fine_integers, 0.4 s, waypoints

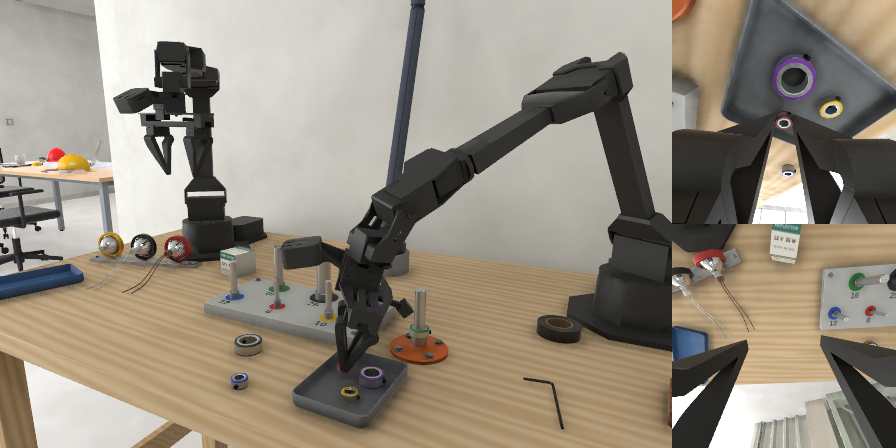R 308 -288 241, 1 -2 -100, 0 100 -2, 66. L 451 129 33, 11 -26 -96, 91 42 -1, 15. Camera 929 377 326, -86 -47 -22, -48 88 -1
30802,-28797,24068,40,31355,-239,6600,45123,12867,3268,15509,24429,-2385,1514

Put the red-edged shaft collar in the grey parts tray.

30801,-28797,24063,40,31356,-240,6600,45262,12602,1919,15537,24407,-2326,1015
